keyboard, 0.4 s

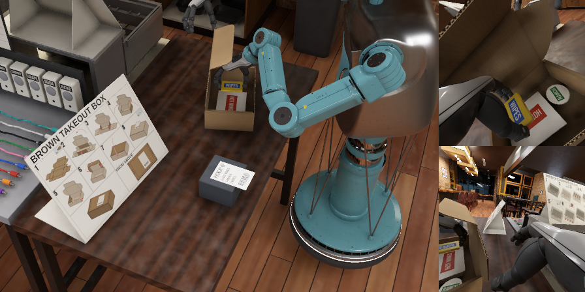R -41 1103 1704, 15 79 -59, -82 -23 -52, 86, tips 15 -4 124, 22 97 126, 4 97 126. L 67 1184 1487, 1 100 0, 100 -1 -7, 70, tips 16 -6 125, 20 -91 126, 4 -91 125. Base. Camera 2078, 1 71 71, 100 -2 0

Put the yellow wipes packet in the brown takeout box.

R> x1 L> a2 f10 x15
